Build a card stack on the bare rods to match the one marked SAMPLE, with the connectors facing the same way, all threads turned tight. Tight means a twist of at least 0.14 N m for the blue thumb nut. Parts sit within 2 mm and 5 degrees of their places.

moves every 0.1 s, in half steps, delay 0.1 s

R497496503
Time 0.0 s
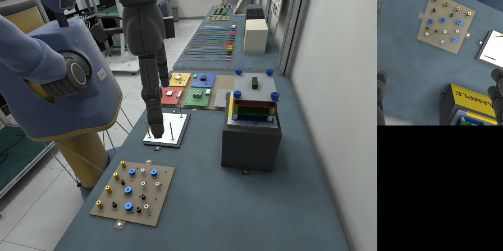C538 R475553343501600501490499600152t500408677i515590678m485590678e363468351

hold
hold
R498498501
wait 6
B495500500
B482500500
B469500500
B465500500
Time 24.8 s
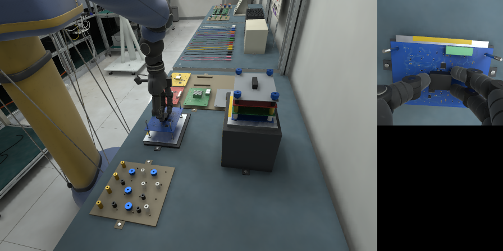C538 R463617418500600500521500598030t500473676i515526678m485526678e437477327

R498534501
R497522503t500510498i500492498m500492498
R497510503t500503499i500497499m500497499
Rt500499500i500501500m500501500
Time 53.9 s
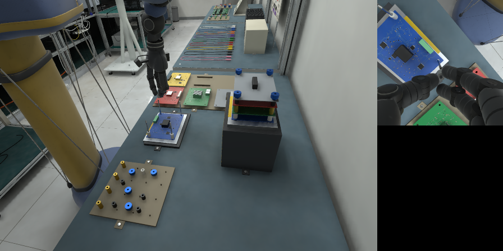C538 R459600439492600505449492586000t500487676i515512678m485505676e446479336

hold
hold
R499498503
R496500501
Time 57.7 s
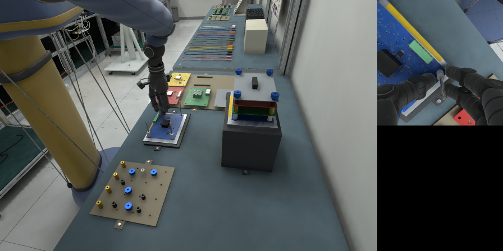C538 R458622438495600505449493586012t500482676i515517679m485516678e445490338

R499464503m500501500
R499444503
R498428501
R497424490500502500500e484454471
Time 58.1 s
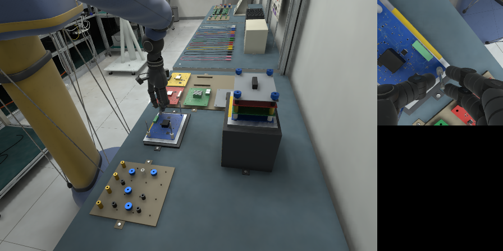C538 R458613438495600505449493586013t500482676i515517679m485517678e445485336

R496428474502504499500
R493448446503506497500
R491470419504508494500
R487488403506512494500
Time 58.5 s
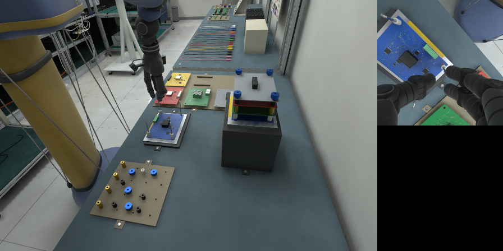C538 R457600430497600507452493587013t500482676i515517679m485517678e431477323

R488496399508512491500
R487498401508512491500
R489496401508512491500
R489498401508512491500
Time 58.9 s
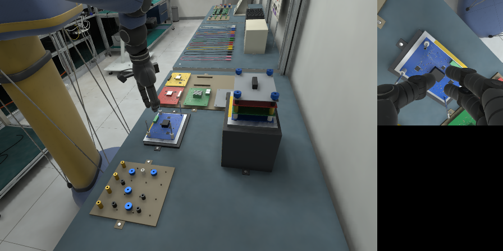C538 R455599407504599513459490591013t500482676i515517679m485517678e403471307

R488498399508512491500
R488496399507512489500
R487498401505512490500
R486500399505514490500
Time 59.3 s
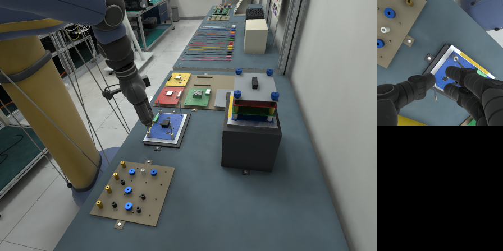C538 R453599385512598517467488593013t500482676i515517679m485517678e375463298

R487504403505512490500
R491518413505510490500
R491538427504510492500
R495556451503508495500
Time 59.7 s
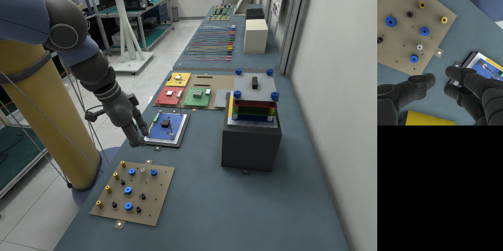C538 R452603364519596520474486595013t500482676i515517679m485517678e360458296

R495564472501504496500
R496556489e516518503
R496538499
R497518503
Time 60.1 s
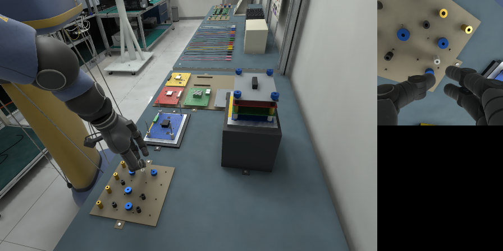C538 R451616358522596520476485596013t500482676i515517679m485517678e363461297

hold
hold
hold
R498506501
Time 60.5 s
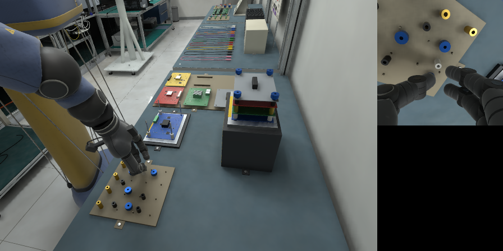C538 R451617358522596520476486596013t500482676i515517679m485517678e364461297

R496514501
R496522501
R498526501
R497524499
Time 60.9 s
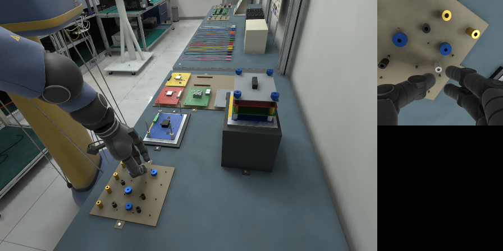C538 R451621358522596520476486596013t500482676i515517679m485517678e367463297

R496516501
R497506503
hold
hold
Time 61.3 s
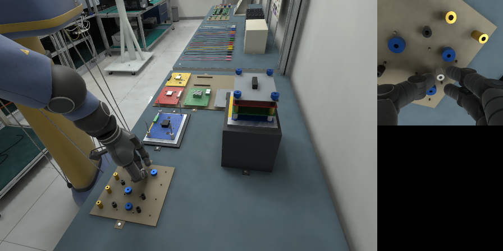C538 R451625358522596520476486596013t500482676i515517679m485517678e368464297

Rt500504500i500494499m500497500
Rm500496500
Rt500504500i500494499
Rt500504500i500495500m500496500
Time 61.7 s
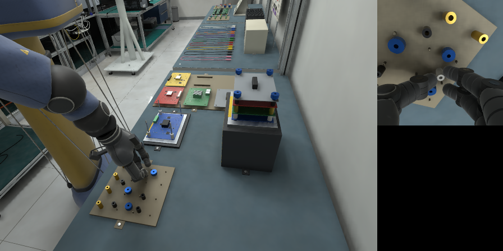C538 R451625358522596520476486596006t500485676i515513678m485514678e368464297

Rt500499500i500501500m500496500
Rt500499500i500501500m500496500
Rm500496501
Rt500501500i500499500m500501500
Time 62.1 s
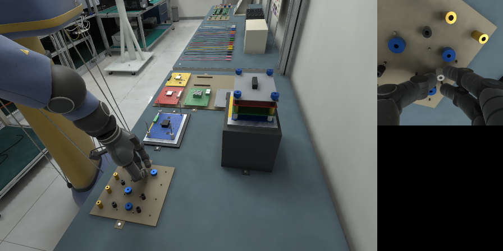C538 R451625358522596520476486596004t500484677i515513678m485510678e368464297

Rt500504499i500496499m500499499
Rt500507497i500494498m500497498
Rt500507497i500494498m500496498
Ri500494498
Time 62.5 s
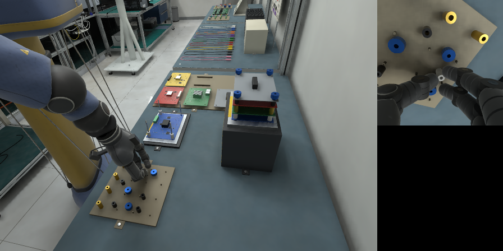C538 R451625358522596520476486596000t500487676i515512678m485507677e368464297

hold
hold
R499478503i500493497m500499500
R499458503
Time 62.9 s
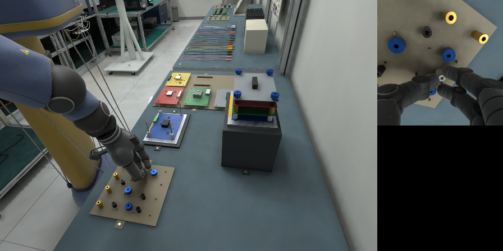C538 R451624358522596520476486596000t500488675i515512678m485506676e367463297

R499436504
R501426510i500493497
R510424530503500501500
R520432550
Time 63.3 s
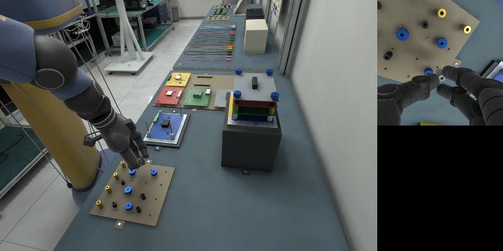C538 R452609361522595520476485596000t500488675i515512678m485505676e360459296

R531450570503502503500
R536466585
R538476593
R537484595503500503500e579526510
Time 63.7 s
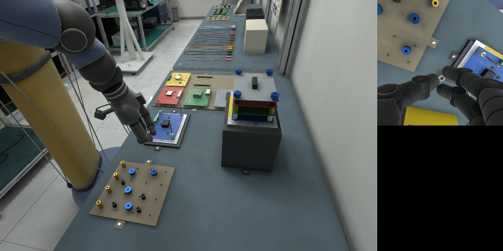C538 R459601378521595521478483596000t500488675i515512678m485505676e370462297

R536492598e592524517
R539494601503502503500e597522521
R543496606
R542498604503502503500
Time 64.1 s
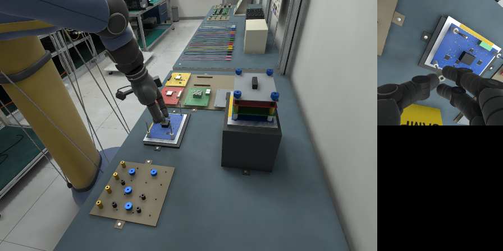C538 R468600399519595523479481596000t500488675i515512678m485505676e392468303

R541498600
R538498599503502501500
R538496599503502501500e595522545
R537496593503502501500e592516550
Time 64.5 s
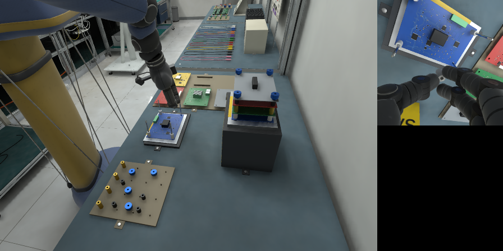C538 R477600421518595525481478596000t500488675i515512678m485505676e414474312

R528496573503500501500
R518496549
R506496525
hold
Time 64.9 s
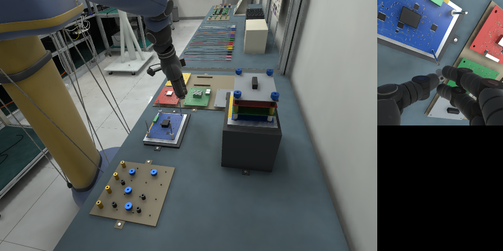C538 R482600433517595526481477596000t500488675i515512678m485505676e425476319

hold
R498498501
hold
hold
